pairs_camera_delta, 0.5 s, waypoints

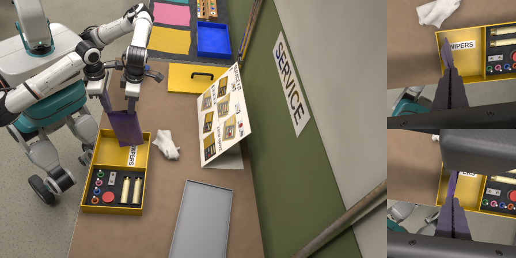R -324 -77 1159, 2 63 78, 3 78 -63, 2. L -238 -73 1169, -22 62 75, 3 78 -63, 2. Base. Camera 1131, 13 -63 -77

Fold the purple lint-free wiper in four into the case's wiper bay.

R: position x=-3 y=+18 z=+11 rotation rx=+0.0 ry=-0.1 rz=+0.1 grip=-2 | L: position x=-2 y=+18 z=+11 rotation rx=+0.0 ry=+0.1 rz=-0.1 grip=-2 | base forward=+0 left=+0 turn_left=+0.0
